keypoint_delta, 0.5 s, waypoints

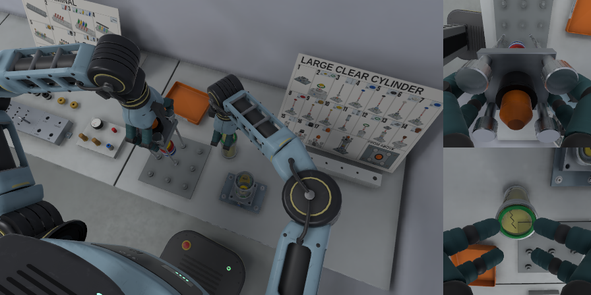R -15 736 342, 0 100 -1, -35 -1 -94, 29, tips 19 -23 109, 19 23 109, -19 22 109, -19 -22 109. L -178 540 269, 0 100 0, 35 0 94, 69, tips 18 42 131, 19 -43 131, -19 -43 131, -19 42 131. Base. Camera 886, -4 93 38, 100 5 0

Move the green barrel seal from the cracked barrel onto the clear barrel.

R500522499502500506499501498t500498501i500502500m500502501r500498500 L501497499493499486504500514t500468493i500549484m500549484r500452484 B500500500
